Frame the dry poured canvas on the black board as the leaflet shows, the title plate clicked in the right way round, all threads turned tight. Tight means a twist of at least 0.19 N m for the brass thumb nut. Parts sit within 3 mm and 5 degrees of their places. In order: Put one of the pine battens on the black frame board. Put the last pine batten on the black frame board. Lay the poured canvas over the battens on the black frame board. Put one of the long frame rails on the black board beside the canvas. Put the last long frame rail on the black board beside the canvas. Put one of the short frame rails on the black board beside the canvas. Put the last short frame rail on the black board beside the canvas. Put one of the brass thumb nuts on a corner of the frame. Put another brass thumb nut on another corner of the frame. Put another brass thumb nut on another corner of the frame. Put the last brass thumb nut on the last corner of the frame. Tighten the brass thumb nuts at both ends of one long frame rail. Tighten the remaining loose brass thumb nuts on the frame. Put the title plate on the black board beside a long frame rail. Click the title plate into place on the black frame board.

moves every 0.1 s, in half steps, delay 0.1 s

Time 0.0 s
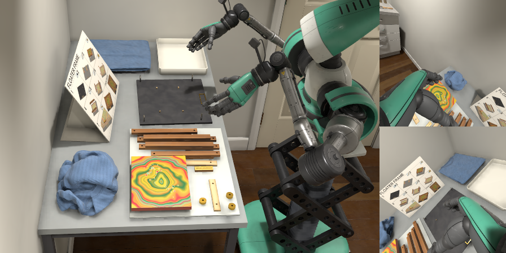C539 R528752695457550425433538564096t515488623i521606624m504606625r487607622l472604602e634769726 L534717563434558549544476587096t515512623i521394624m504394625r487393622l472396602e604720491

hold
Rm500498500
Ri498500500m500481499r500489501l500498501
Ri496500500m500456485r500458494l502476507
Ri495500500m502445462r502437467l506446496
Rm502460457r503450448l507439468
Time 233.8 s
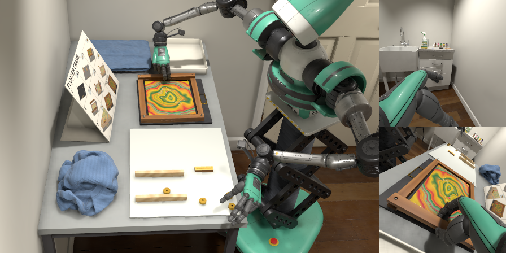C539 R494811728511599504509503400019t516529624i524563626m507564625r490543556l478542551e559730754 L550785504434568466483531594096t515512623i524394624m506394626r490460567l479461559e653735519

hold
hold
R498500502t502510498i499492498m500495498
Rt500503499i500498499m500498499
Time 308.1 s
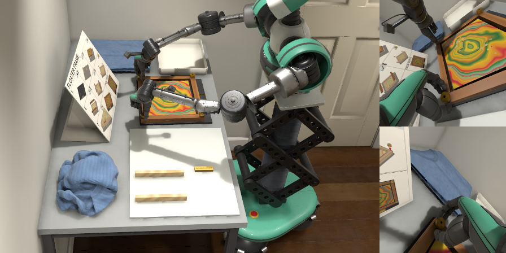C539 R465810724500600499462501593031t515524624i524571625m507570625r490540562l478540556e540755755 L474811651500600499531499405031t516477624i524430625m506431626r491459560l479461556e557757601

R500500502500430500500r500500502 L502500500500430498500r499500502l500500502
R501498504500412500500i500499500r500500502 L504500501500414500500r499500502l500500502
R503498504498410500500m500499500r500500502l500500501 L505498503500410502500e527516466
R502500502498410500500r500500502 L500498502500408502500r500500502
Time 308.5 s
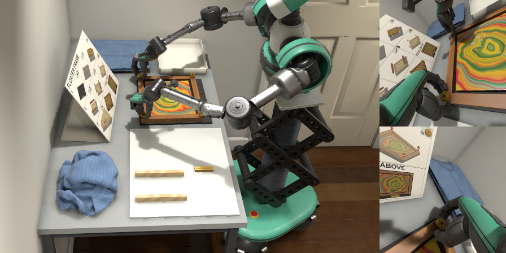C539 R464810724501600500427501568031t515524624i524570625m507570625r490540564l479539559e544754767 L474811651501600499567499426031t515476624i524430625m506431626r490459563l479461558e562758593

R502502502498408500500e536480566 L498498500500408500500r500500502l500500501
R500500502498406502500 L498500500500406500500
R500498502498408502500 L498500502500406500500
R502498500498412500500 L500500502500410500500r500501501
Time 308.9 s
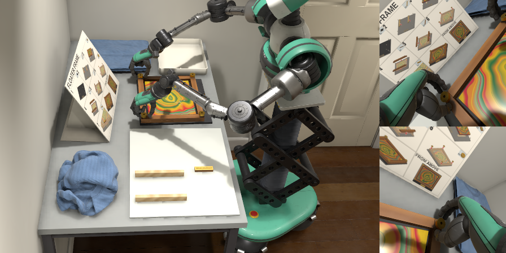C539 R465810724501600500400501506031t515524624i524570625m507570625r490540566l479539560e552750781 L474811651500600499599500485031t515476624i524430625m506431626r490459565l478461560e564762593

R500498500498416500500e506480515 L500498500500414498500
R498498502498420500500 L498500498500418498500
R498498502498422500500 L498500498498420498500e472490571
R498498500498422500500t500503500i500498500m500497500 L500500500498420498500t500496500i500503500m500504500
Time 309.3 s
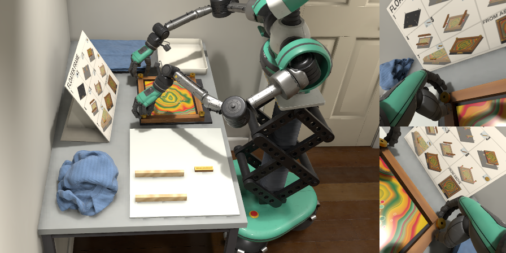C539 R465810725501600501416501446031t515524624i524570625m507569625r490540566l479539560e554747785 L474810651499600500588500548031t515476624i524430625m506431626r490460566l478461560e559765605

R498498500498416500500t500505500i500496500m500495500 L500498500498416498500t500495500i500505500m500505500
R500498500498418500500i500496500m500495500 L502502500499418496500t499495500m500506500
R502498498498450502500t500504500i500496500m500495500 L502500502500452498500t499500500i500505500m500506500
R500498498500494502500t500504500i500496500m500495500 L502500500498494498500t500501500i500505500m500506500
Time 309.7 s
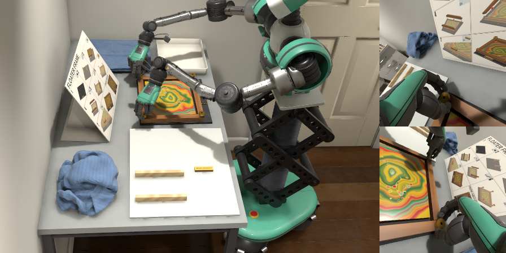C539 R465810725501600500455500411024t515527624i524567625m507566625r490540566l479539560e548750777 L473810651499600500551501586024t515473625i524433625m506435626r490460566l478461560e554761623

R500498500502542500500t500499500i500496500m500499500 L504498499500542500500i500505500m500501499e505506449
R502500502502574500500i500496501 L504500499500574500500i500505500
R502500500500582500500t500502499i500501500m499498499 L504500501500582500500t500497500i500501500m500503499
R500500500498578500500t501508498i499498499m499494498r500500499l500500499 L502500502500580500500t500492498i499503499m500505499r500500499l500499499
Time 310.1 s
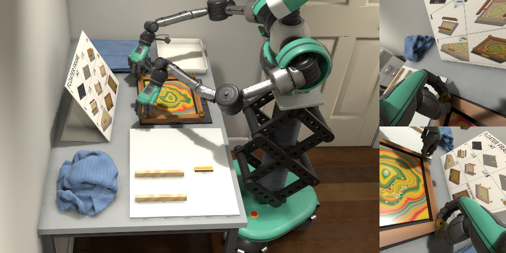C539 R465810724501600500442501419022t515527625i524562626m507565626r490540566l479539560e551749781 L474810651499600499564501577021t515474625i524438626m506438625r490460566l478461560e555762615

R500500502500578500500t501514497i499496498m499492497r500500497l500500497 L502500502500578500500t501488497i499506498m500507498r500500497l501500497
R502500500500580500500t502516496i499493498m500492497l501500497 L502500502502578500500t501488497l501499497
R500500500500582500500r500500497 L502500502502582500500t500491498i499506498r500500497e521488438
R500500500500586500500t502514496m500492497r500500497l501501497 L502500502500586500500t500490497m500507497r500500497l501499497
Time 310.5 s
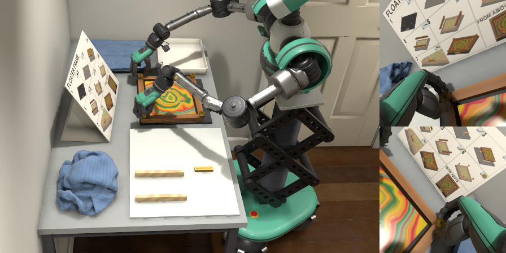C539 R465810724501600500406501465018t514530624i524563625m506563626r490540563l479539557e554747785 L474811651500600499596500528017t515471624i524438626m506439625r490460564l479461557e561763600

R498500500500592500500i499493498 L502500502500590500500t501489497i498507498m500508497
R498500500502594500500r500500497l500500498 L502500502502592500500t501487496i498508497r500500497l500500498
R498500500502592500500r500500497l500500498e461512439 L502500502502590500500r500499497l500500498
R500500502502590500500 L502500500502588498500m500509496l500500498
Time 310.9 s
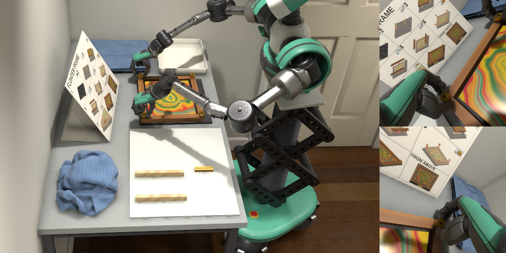C539 R465810724500600499405501530018t514529624i524562625m506563625r490540560l479540554e549751778 L474811651500600499592500462017t515470624i524438626m506439625r490460560l479460554e564760591

R500500502502590498500 L502500500502588498500
R500500502500590498500t503515496r499501498l500501498 L502500500500590498500t501488497r500499498l500499498
R500500502502578498500t502509498i499497499m500496499r500501499l500501499 L504500499500578500500t500493498i499505498m500505498r500500499l500499499
R500500502502546498500t500502500i500499500m500499500r500500501l500500501 L504498499502546500500t500499500i500501500m500501500r500500501l500500501
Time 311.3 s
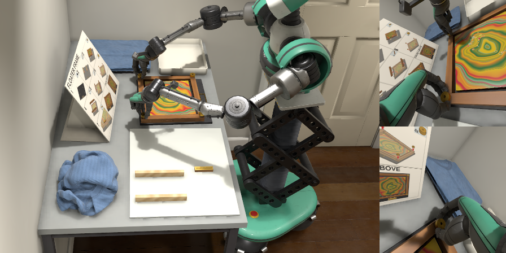C539 R464810724500600499437501578018t514529624i524562625m506562625r490540558l479540553e542753763 L474811651500600499557499418017t515470624i524438625m506439625r490459558l479460553e559758596

R502500500502502500500t500499500i500501500m500501500 L504498499500502498500t500501500i500499500m500499500
R502500500500454500500i500502500m500502500e513490547 L502500500498452498500t500501500i500498500m500498500
R502500502500422500500t501499500i500503500m500502500 L502500500500420498500t500502500i500498500m500498500
R502498500500410500500t500498500i500503500m500503500 L504500499500412500500t500502500i500498500m500498500e532514457
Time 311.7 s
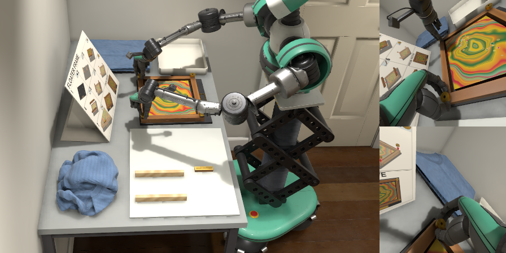C539 R464810725500600500454500589021t514527625i524563625m506564626r490540559l478540553e541753761 L474811651500600499539499408020t515472624i524436626m506437626r490459559l478460553e559758597

R504498499500408500500t500495500i500506500m500505500r500500502l500500501 L502500502500410500500t500504500i500495500m500493500r500500502l500500501
R502500500498408500500t501497500r500500504l500499504 L500498502500408500500t500503500r500502503l500500503
R502500500498408498500r500500504 L498498502500408500500r500502503l500500503
R502498500498406500500r500500504l501499504 L498498500500406500500m501499500r500501503l500500503
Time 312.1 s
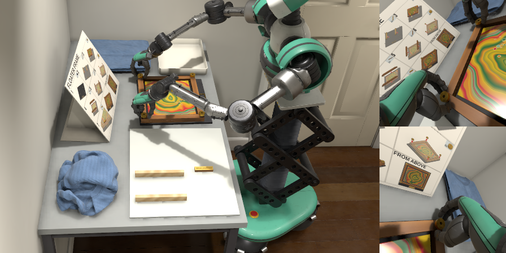C539 R465810725500600500409500542029t514524625i524568625m506568626r490540560l478540554e548750777 L474811651500600499587499451028t515475624i524432626m506432626r490459560l478460554e564760591

R502498500498408500500e524480539 L498500500500408500500
R502498500498412500500r500500502 L500500500498412500500r500500502l500500502
R498498500498418500500r500500502l500500501e503484510 L500500500498416498500m500501500r500500502
R498496500498420500500 L500500500500418498500r500499502l501501502
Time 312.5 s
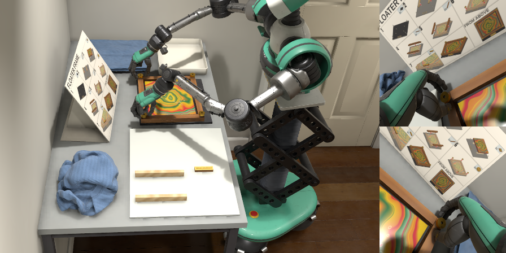C539 R465810724501600500403501475032t515523625i524570625m506570626r490540564l479539559e553747785 L474811651500600500599500517031t515476624i524430626m506429626r490461563l478460557e561764599

R498496500498422500500 L500500500500420498500r500499502e472488573
R498498500498420500500t500506500i500495500m500494500 L500500500498420498500t500496500i500506500m500506500
R498498500498416502500 L498498500498416498500
R500500498498430502500t500506500i500495500m500494499 L502500502500430498500t500496501i500506500m500506500
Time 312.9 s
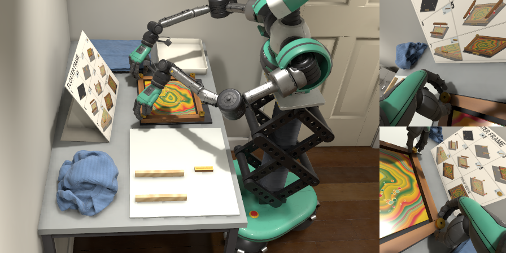C539 R465810725501600500440501420029t515524625i524569625m506568626r490540566l479539559e551747782 L474810651499600500566501575029t515475624i524431626m506432626r490460566l479461559e556763615

R500498498498464500500t500505500i500495500m500494499 L504500501500466498500t500499501i500506500m500506500
R502498498500508500500t500500499i500495500m500499500 L502500500498510498500t500502500i500506500m500501500
R502498500502552500500i500495500 L502500500500552500500i499506500m500501499
R502500502502576500500t500508498i499499499m500497498e529478548 L504500501500576500500t500496499i499502499m500503498e518514415
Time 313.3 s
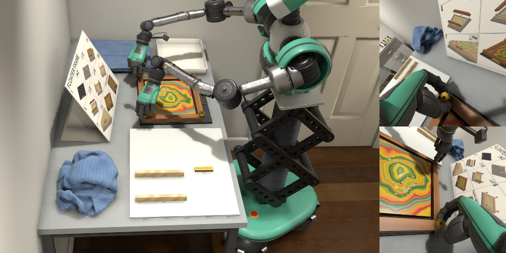C539 R465810724500600499464500407021t515527625i524562626m506563626r490540566l479539559e548749777 L473810651500600499544501590020t515473625i524439626m507436626r490460566l479461559e554761624

R502498502500580500500t501514497i499498498m500494497r500500497l500501498 L504500501500580500500t500491498i499503498m500505498r500500499l500500499
R500498502498578500500t501517496i499495498m499491497l501500497 L502500502500578500500t501486497i499507497m499507498r500500497l500500497
R500500500498578502500t501514496i499493498r500500497l501500497 L502498502500578500500t501484496i498510497m499508498
R500498500500580500500m499490496r500500497l501501497 L502498500502578500500m500508497r500500497l501500497
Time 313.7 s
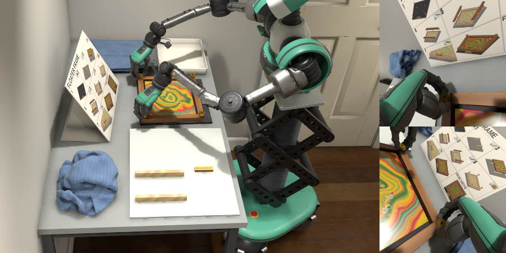C539 R465810724501600500419501441018t515531624i524562625m506564626r491540564l479539558e553745785 L474811651500600499585501552019t516472624i524439626m506438625r490460565l479461558e558763606

R498498500500584500500l501500498 L502500500502582500500t500485496i498511497m500508497r500500497l501499498e521488438
R498500500500588500500m500490496r499500497l500500498 L502500500502588500500r500500497l501499498
R498498502500592500500r499500497l500500498 L502498500502592500500r500500497l500500498
R498498502502592500500 L502500500502592500500
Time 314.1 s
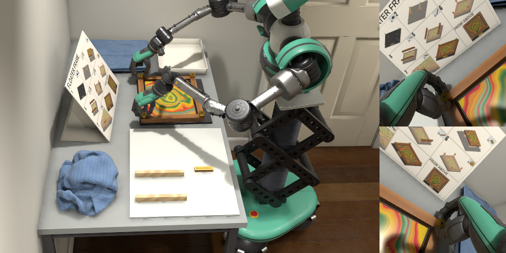C539 R465810724501600499400501499017t515531624i524561625m506564626r490540561l479539555e551746783 L474811651500600499600500492018t515471624i524439626m506438626r491460561l479460555e563761594

R498500502502590500500r500501497l500501498 L502500500502590500500r500499497l500500498
R500500502502590500500t500512497i499495499m500492497 L502500498500588500500
R500500502502590500500t500511497i499497499m500494498 L502500498500588500500
R500500502502590500500t499510497r500501499l500501499e466508418 L502500498502590500500r499499499l500499499
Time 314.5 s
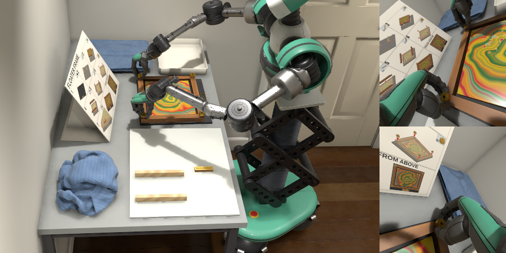C539 R464810724500600499422501563017t516530624i524561625m506563626r490541557l479540552e544751770 L474811651500600498573499431018t515471624i524439626m506438626r491460558l479460553e562759592

R502500502502570500500t500506499i500499500m500497499 L502500498502572500500t500493498i499505498m500504498
R502500502502536500500t500501500i501500500m499500500r500500501l500500501 L502500500502538500500t500499500i500501500m500501500r500500501l500500501
R502500502500512500500t500499500i500501500m500501500r500499501l500499501 L502498500500512498500t500501500i500499500m500499500r501501501l500501501
Rt501499500i500502500m500501500 Lt500501500i500499500m500498500
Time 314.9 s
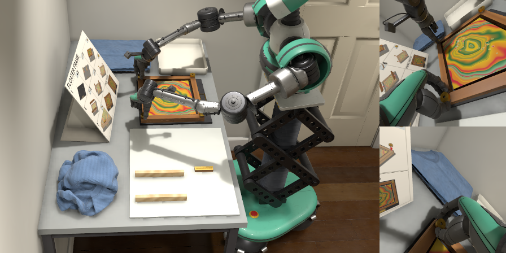C539 R464810725500600500461500592019t515529625i524561625m506564626r490541557l478541551e539752757 L474811651499600499531500405019t515472624i524438626m506438626r490459557l479459552e557757600

Rt500498500i500503500m500502500 Lt500502500i500498500m500498500
Rt500498500i500503500m500503500 Lt500503500i500498500m500498500
Rt500495500i500506500m500505500r500500502l501500502 Lt500505499i499492499m500493499r500500502l500500502
Rt500497499r500500504 Lt500503500i499494499m500495499r499500504l500500503
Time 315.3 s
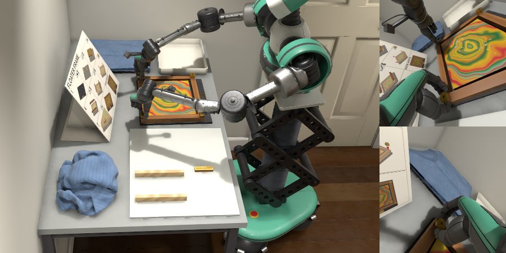C539 R464810725500600499463500593023t516527625i524564625m506566626r490540558l478540552e539752757 L474811651500600499531499405023t515474625i524436626m506435626r491460558l478460553e557757601

Rm500502499r500499504l501499505 Lt500501500r499501504l500500503
Rt499500500r500498503l500499504 Ll500500503
R500498500500480500500r500500502l500499504 L500500498500480500500r500500502
R500498500500442500500r500500502l500500502 L500500498500442500500r500500502
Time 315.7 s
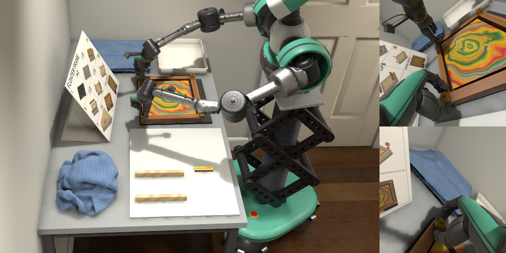C539 R464810725500600499462500593031t515524624i524569625m506570625r490539562l479539557e539752757 L474811651500600499531499405032t515477624i523430625m506430625r490461562l478460556e557757601

R502498500500416500500l500500502e527486577 L500498502500418500500r500500502l500500502
R504496499500410500500r500500502 L503496504500412502500r500500502e529512461
R502496500498410500500 L503498504500410500500i500501500l501500501
R502500500498408500500r500501501 L500500502502408500500r500499501l501501501
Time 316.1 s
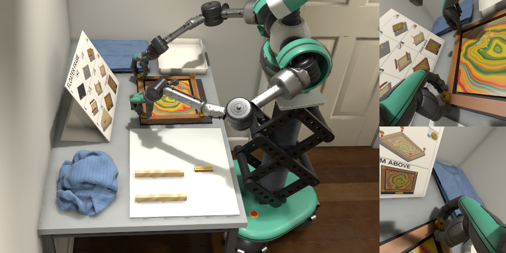C539 R465810725500600500420500561031t515524624i524569625m506570625r490539564l478539559e544750770 L474811651500600498574499433032t515477624i523430625m506430625r490461565l478460559e563759592

R500500500498408500500r500501501 L498500500500406500500
R502500500498408500500 L498500500500406500500
R502500500498410500500 L498500500500408500500
R500498502498416500500e511478521 L498498500498414500500
